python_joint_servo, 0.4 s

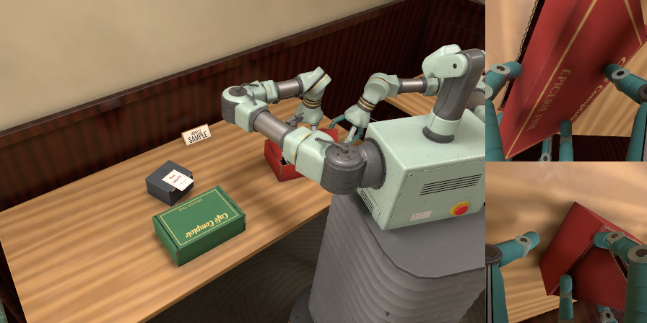R joints 81 31 -92 106 -110 73 137, 455 -14 864, -4 44 -90, -8 89 44, 74, tips 0 -45 147, 39 24 147, -39 22 146. L joints 90 34 -91 114 -131 108 111, 463 130 909, 11 1 -99, 42 90 5, 107, tips 0 59 147, 57 -33 146, -52 -30 146. Torso joints 326. Base. Camera -578 602 1796, 72 -17 -67, -23 -97 0
right.servo_j([1.420, 0.537, -1.598, 1.852, -1.913, 1.272, 2.398])
right.gripper.move(0.074)
right.move_thumb(0.000, -0.045, 0.147)
right.move_index(0.039, 0.024, 0.147)
right.move_middle(-0.039, 0.022, 0.146)
left.servo_j([1.566, 0.596, -1.582, 1.997, -2.290, 1.881, 1.933])
left.gripper.move(0.107)
left.move_thumb(0.000, 0.059, 0.147)
left.move_index(0.057, -0.033, 0.146)
left.move_middle(-0.052, -0.030, 0.146)
torso.move(0.326)
base.move(0.000, 0.000, 0.000)

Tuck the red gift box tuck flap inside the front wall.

right.servo_j([1.416, 0.525, -1.614, 1.851, -1.937, 1.274, 2.417])
right.gripper.move(0.073)
right.move_index(0.040, 0.018, 0.148)
right.move_middle(-0.040, 0.019, 0.147)
left.servo_j([1.540, 0.605, -1.631, 2.115, -2.426, 1.850, 2.067])
left.gripper.move(0.092)
left.move_thumb(0.000, 0.060, 0.147)
left.move_index(0.047, -0.028, 0.147)
left.move_middle(-0.050, -0.029, 0.147)
torso.move(0.325)
